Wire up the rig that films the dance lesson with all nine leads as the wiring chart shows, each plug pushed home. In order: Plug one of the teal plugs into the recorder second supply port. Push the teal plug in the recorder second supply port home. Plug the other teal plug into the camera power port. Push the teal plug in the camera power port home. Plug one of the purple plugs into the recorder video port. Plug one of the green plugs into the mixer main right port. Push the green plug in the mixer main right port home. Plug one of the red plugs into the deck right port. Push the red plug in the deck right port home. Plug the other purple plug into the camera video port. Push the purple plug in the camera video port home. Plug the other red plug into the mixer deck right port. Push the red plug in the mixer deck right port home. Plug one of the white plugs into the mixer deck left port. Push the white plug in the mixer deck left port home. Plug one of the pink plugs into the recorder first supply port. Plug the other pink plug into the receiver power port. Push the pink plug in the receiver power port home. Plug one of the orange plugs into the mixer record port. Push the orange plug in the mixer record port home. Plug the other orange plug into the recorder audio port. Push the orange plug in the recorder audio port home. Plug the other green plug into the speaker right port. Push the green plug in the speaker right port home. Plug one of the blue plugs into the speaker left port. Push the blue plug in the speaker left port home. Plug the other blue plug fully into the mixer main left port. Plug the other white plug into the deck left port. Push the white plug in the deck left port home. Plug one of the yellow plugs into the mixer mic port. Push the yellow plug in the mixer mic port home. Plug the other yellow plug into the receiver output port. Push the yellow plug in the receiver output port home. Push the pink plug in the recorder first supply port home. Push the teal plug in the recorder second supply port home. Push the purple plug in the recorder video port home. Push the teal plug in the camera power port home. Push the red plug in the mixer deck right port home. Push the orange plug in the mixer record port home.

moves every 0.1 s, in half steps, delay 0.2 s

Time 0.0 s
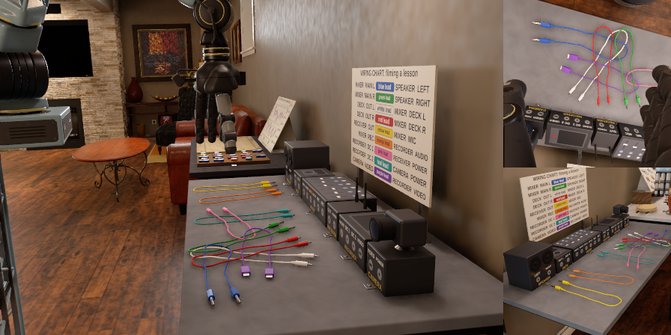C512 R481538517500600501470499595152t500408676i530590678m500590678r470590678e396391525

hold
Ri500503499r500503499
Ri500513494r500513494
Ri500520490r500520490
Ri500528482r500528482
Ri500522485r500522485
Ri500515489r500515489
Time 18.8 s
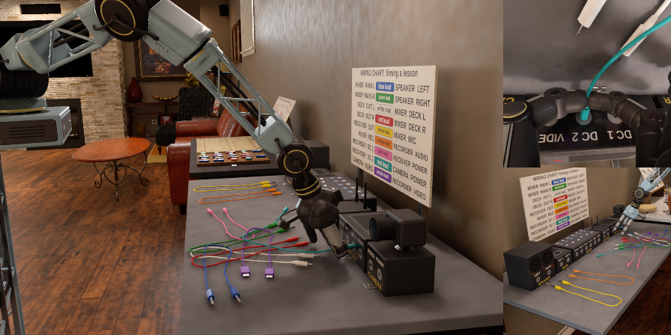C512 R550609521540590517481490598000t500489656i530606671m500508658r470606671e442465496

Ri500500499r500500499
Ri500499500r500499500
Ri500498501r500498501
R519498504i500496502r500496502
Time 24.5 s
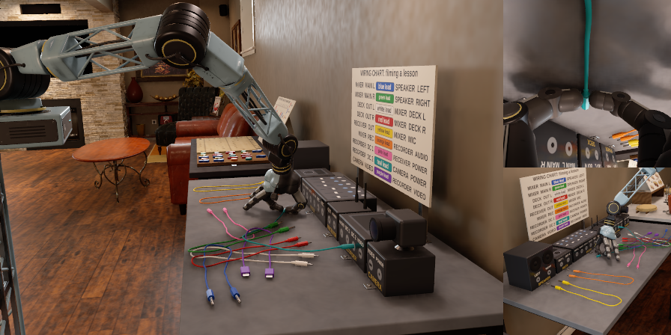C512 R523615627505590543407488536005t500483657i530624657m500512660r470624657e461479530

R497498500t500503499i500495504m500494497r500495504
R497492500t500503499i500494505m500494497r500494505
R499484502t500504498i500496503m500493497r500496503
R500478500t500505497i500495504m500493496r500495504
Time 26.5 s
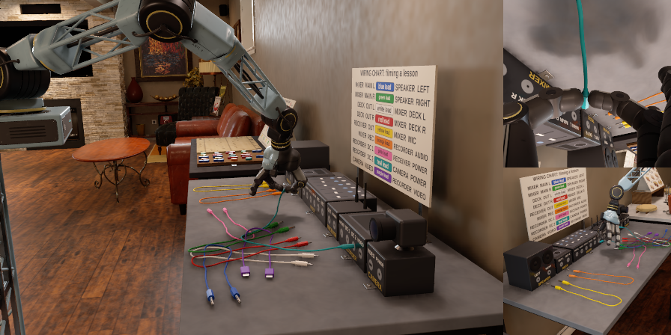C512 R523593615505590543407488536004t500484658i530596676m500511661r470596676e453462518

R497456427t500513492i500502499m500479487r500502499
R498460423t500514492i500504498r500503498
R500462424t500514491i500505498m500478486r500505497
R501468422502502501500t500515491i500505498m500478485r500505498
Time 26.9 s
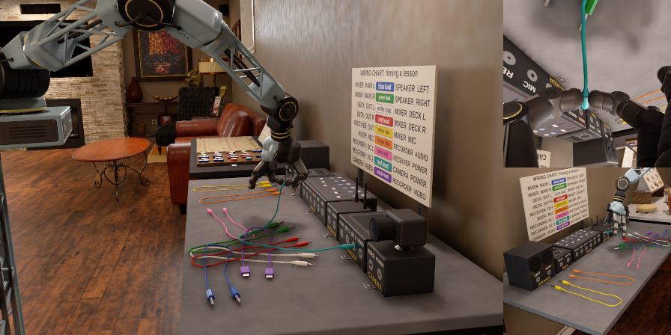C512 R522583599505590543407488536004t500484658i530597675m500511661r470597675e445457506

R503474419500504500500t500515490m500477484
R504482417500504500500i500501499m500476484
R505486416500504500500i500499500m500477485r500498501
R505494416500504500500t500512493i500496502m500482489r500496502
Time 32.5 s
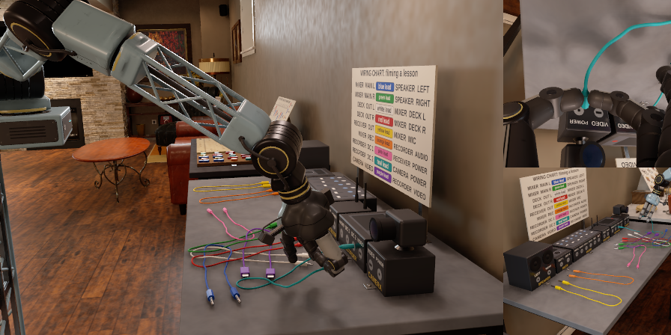C512 R536598473537591520465493594003t500484659i530594676m500511661r470594676e414471466

R541538529498524499500
R537530521498516499500
R521516512498510499500
hold
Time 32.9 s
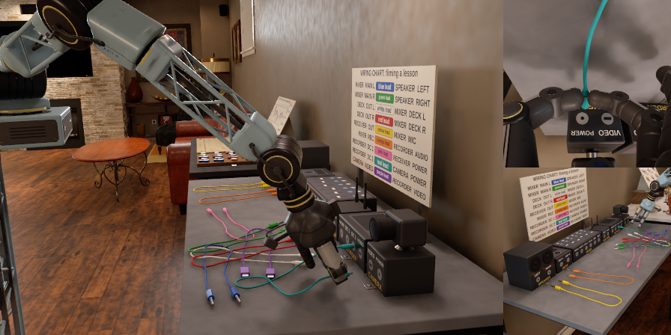C512 R543606478541590512484494599003t500484659i530594676m500511661r470594676e425470475

R500500500m500471479
Rt500516488i500498501m500476483r500497501
Rt500513491i500494502m500481488r500494503
Ri500514493r500513494
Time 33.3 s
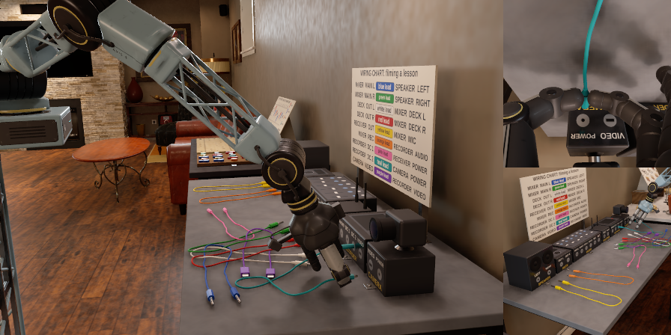C512 R544607479541590511486495599003t500484659i530593677m500511661r470593676e427470477

Ri500518490r500518491
Rr500518490
Ri500517489r500517489
Ri500514490r500516488
Ri500512491r500514489
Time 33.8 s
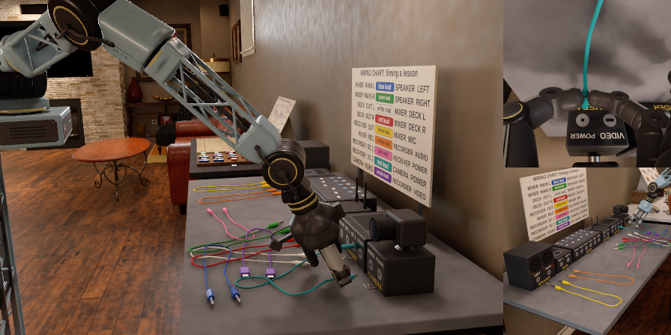C512 R544607479541590511486495599003t500484659i530609668m500511661r470609669e427470477

Ri500509492r500509492
hold
hold
hold
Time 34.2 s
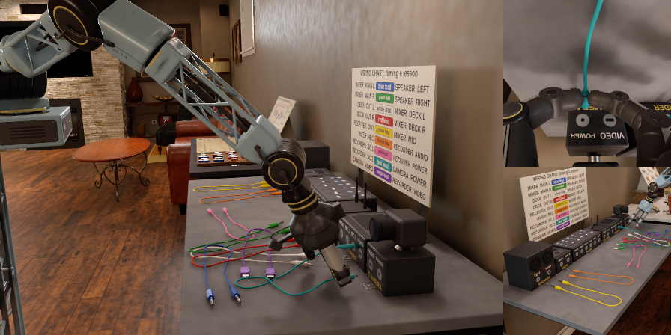C512 R544607479541590511486495599003t500484659i530624657m500511661r470625657e427470477

R523498502499500504500
R544498504499502509500
R551500507
R544500504499500504500
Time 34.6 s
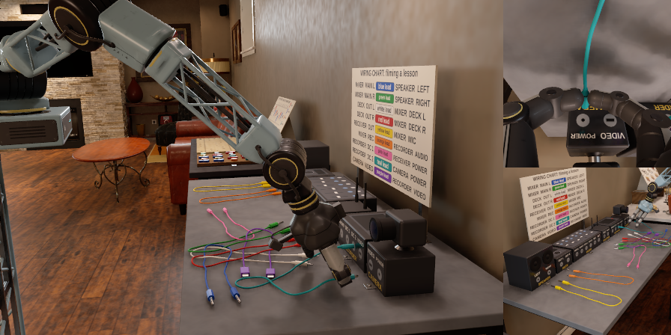C512 R547606479540591511486494599003t500484659i530626655m500511661r470626655e430472480

R532496500499500502500
R522498503
R515500506
R512498504
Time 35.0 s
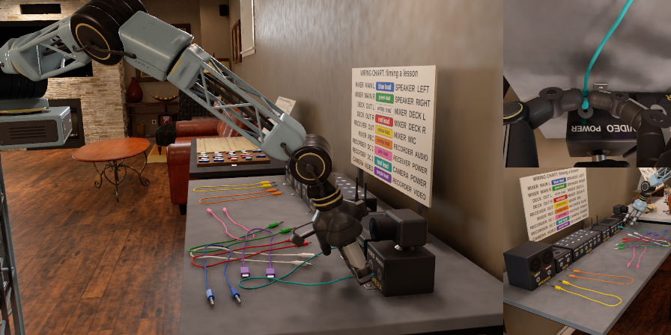C512 R555606480537592510486494599003t500484659i530626655m500511661r470626655e435477483

R510500502
hold
R508498503
R507494500
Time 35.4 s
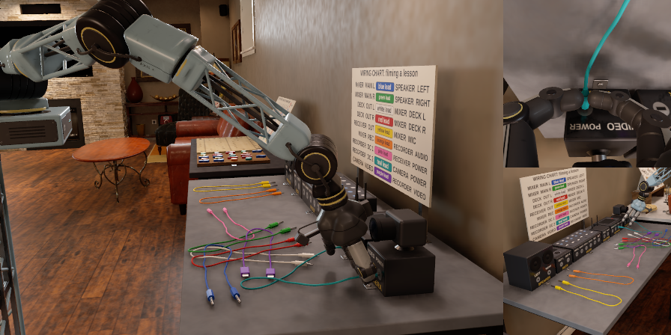C512 R557607480537592510487494599003t500484659i530626655m500511661r470626655e436478484

hold
hold
R506500502
hold
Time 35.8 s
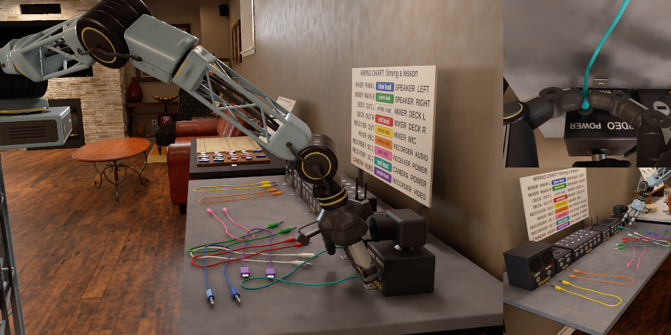C512 R557606480537592510487494599003t500484659i530626655m500511661r470626655e436478484

hold
hold
R503498502t500507496m500490495
R502498501t500500499m500499500
Rt500499500m500501500
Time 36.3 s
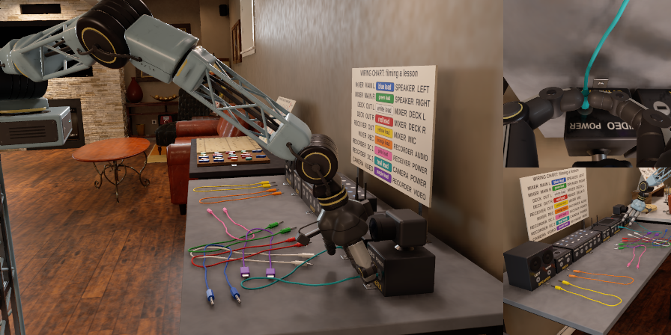C512 R557606480537592510487495599003t500484659i530626655m500511661r470626655e436478484

R500500500t500499500
R493502500501498498500t500498500m500502500
R485502497504496498500m500502500
R483504496505494496500t500496500m500504500
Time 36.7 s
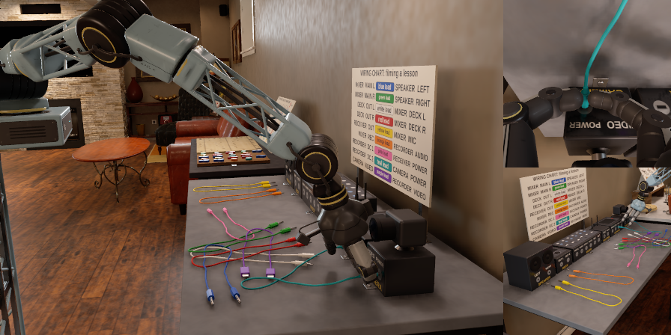C512 R557606481537592510486494599005t500483659i530626655m500511661r470626655e435478484

R488508496505494496500t500498499i500499501m500504499r500499501
R490514500507494497500t500500499
R493516500507496497500m500501499
Rt500502500
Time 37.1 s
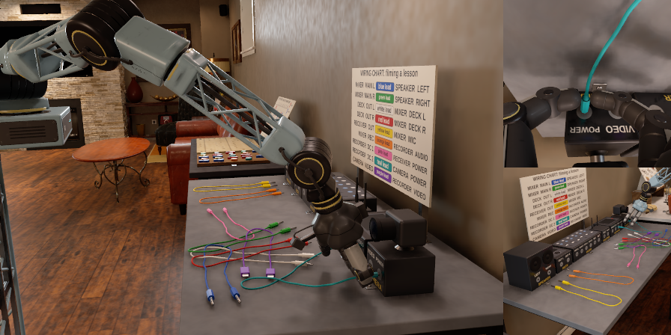C512 R554608480539591515482492598011t500480658i530626655m500515661r470626656e431481479

R500502500501498498500i500500501
hold
hold
R499500502t500502500m500498500
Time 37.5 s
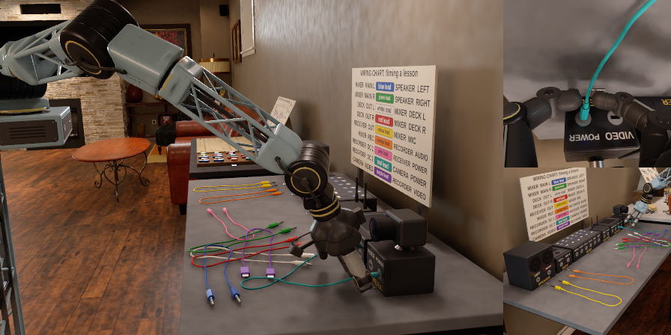C512 R554609480539590518480490597010t500482658i530626656m500516660r470625656e430483477

R498500503t500505500m500495500
Rm500495500
R498502499t500504500m500495500
Rt500504500m500495500
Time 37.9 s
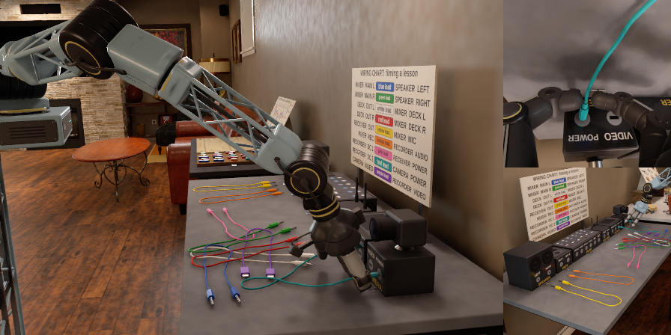C512 R554609480539590518480490597005t500484658i530625657m500513660r470625656e430483477

R502500501t500504500m500494500
R506498502t500505499m500494499
R512498504t500504497i500499501m500493496r500499501
R517498504t500511493i500496504m500483489r500495504
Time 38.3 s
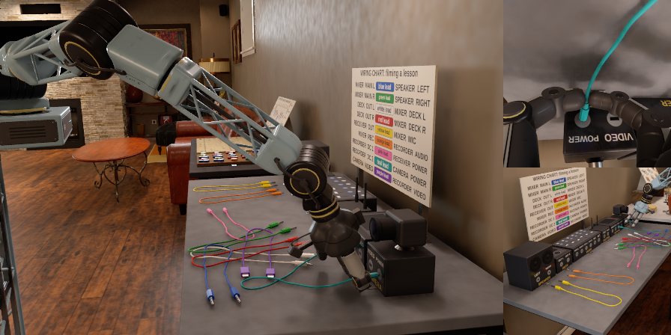C512 R554610480539590518480490597000t500487659i530625657m500510662r470625656e430483477

R519498504t500517488i500493506m500473481r500493506
R522496503t500519486i500491507m500470477r500493506
R524496504t500519487i500490508r500492506
R519500504t500518488i500493505m500471480r500492506
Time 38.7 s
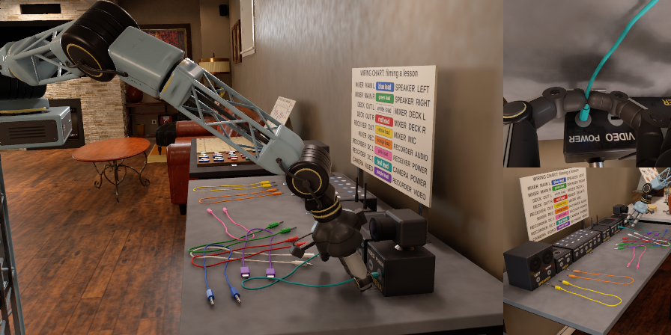C512 R555610480540590518481489598000t500488658i530619662m500509660r470620660e431485478

R519500504i500497502r500492506
R518496505t500517490i500498501r500492505
R517492504i500496502r500492505
Ri500495503r500492505
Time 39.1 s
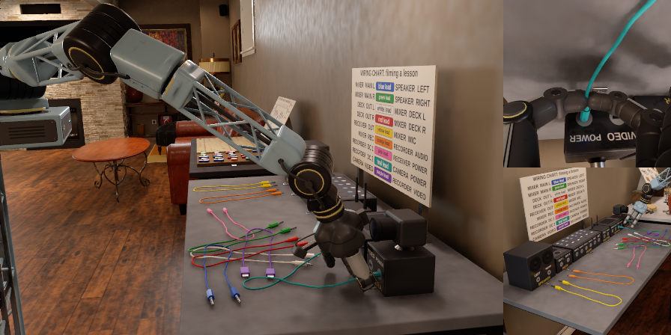C512 R556610480540590518481489598000t500489656i530609669m500508658r470611667e431485478

R519496504i500494503r500492505
Ri500494503r500492504
hold
R518496505i500495502r500495502
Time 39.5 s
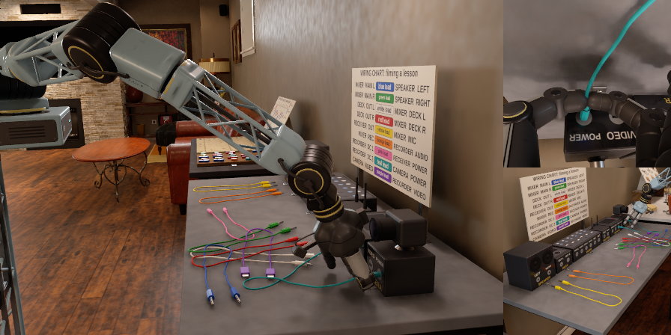C512 R556610480540590518481489598000t500489656i530603672m500508658r470602673e431485478

Ri500495502r500496502
Rm500472482r500498501
R511496505t500509494i500505497m500482489r500506497
R505496503t500495499i500516491m500501498r500517491
R500496503t500484503i500522486m500516502r500522487
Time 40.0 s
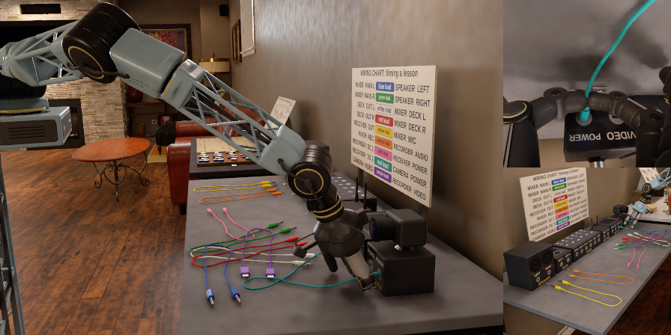C512 R556610480540590518481489598000t500489656i530597675m500508658r470595676e431485478

R500494503t500482503i500520487m500519502r500520487
R497490500t500483503i500514489m500519503r500514489
R496484499t500492500m500508501r500509493
R491476496t500498499m500501500
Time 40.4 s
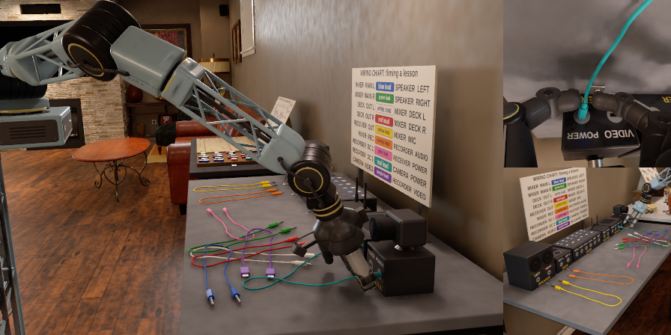C512 R556609481540590518480490597024t500475659i530620661m500522660r470619662e431483478

R487466498500502500500t500501499i500505496r500504496e482472487
R468450511500508500500i500505496r500502498e473438486
R450438529500516500500t500501500e471398499
R444444539500526500500e484378526
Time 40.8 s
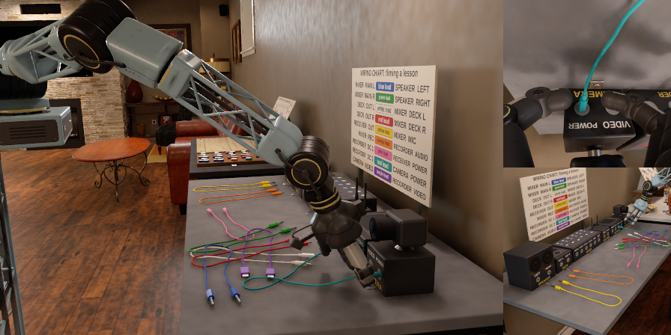C512 R553603480540590517482490598032t500471658i530621660m500526660r470624657e427475476

R442464537502536501500e504378554
R443478536502542501500e520384580
R451484532502542501500
R459492527500540503500
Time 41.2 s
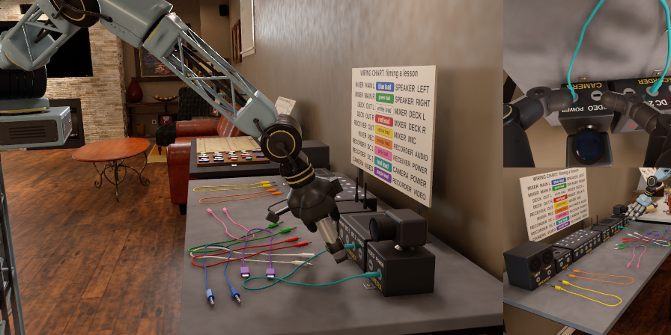C512 R541593487543590508503489599031t500471658i530625657m500526660r470625657e427449486

R464498524499540502500
R467500523499538502500
R468498521499536502500
R469498520499534502500
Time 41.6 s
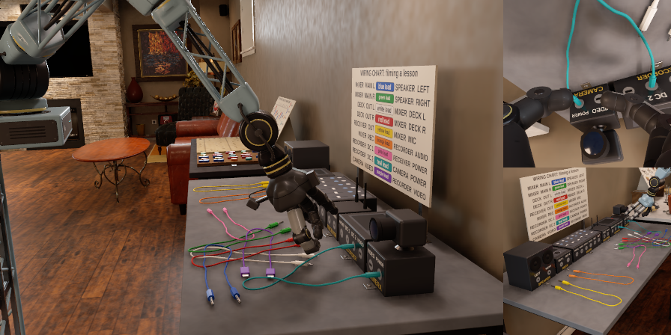C512 R532592493544590496533488594031t500471658i530625657m500526660r470625657e435435508

R471500521499534502500
R469500523499536502500
R468500521499536502500
R467500523499538502500
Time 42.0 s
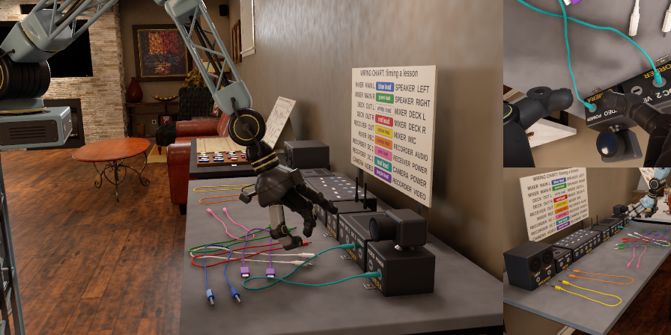C512 R525592496541590486556488582031t500471658i530625657m500526660r470625657e442430529

R466500525499540502500
R464500526497542500500
R462502527497544500500
R457506531499546502500
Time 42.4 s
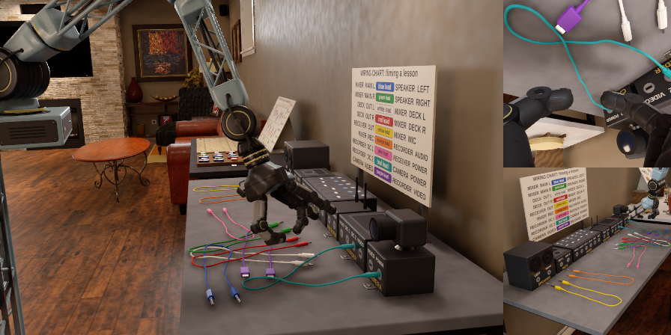C512 R518592500536590475577487563031t500471658i530625657m500526660r470625657e446428551

R450510533499550502500
R445520537498552503500e515532625
R441538542498546503500e516544609
R434554542498540503500e519554599
